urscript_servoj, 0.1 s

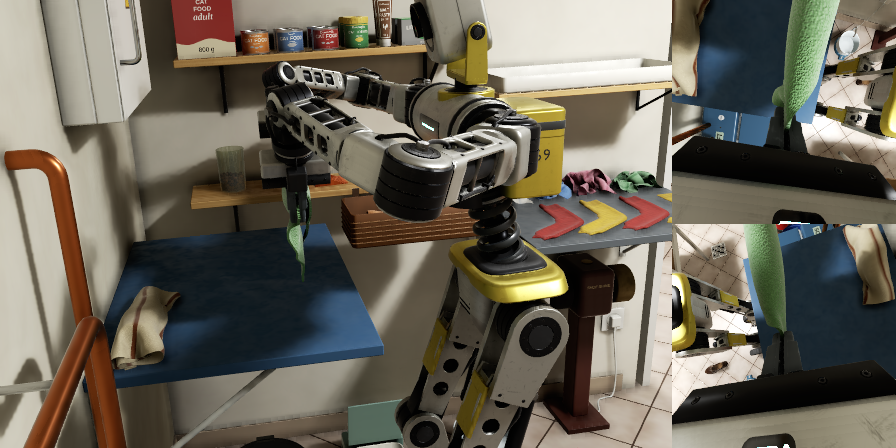R joints 93 79 -79 118 123 -79 -47, 360 -230 254, 3 57 -82, 100 -5 -1, 3. L joints 93 48 -77 116 107 -85 -23, 378 104 242, -2 -34 -94, -100 4 0, 4. Torso joints 441. Base. Camera 483 1213 588, -14 -94 -31, -98 17 -5
servoj([1.6302, 1.3828, -1.3834, 2.0548, 2.1413, -1.3725, -0.8258]) # right
rq_move(248) # right
servoj([1.6203, 0.8341, -1.3384, 2.0207, 1.8607, -1.4779, -0.3973]) # left
rq_move(247) # left
set_torso([0.441])
set_base([0.000, 0.000, 0.0000])

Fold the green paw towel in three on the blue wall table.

servoj([1.6047, 1.4005, -1.3922, 2.0674, 2.1383, -1.3431, -0.8570]) # right
rq_move(245) # right
servoj([1.6414, 0.8272, -1.3391, 2.0297, 1.8609, -1.5078, -0.3777]) # left
rq_move(244) # left
set_base([0.000, 0.000, -0.0001])
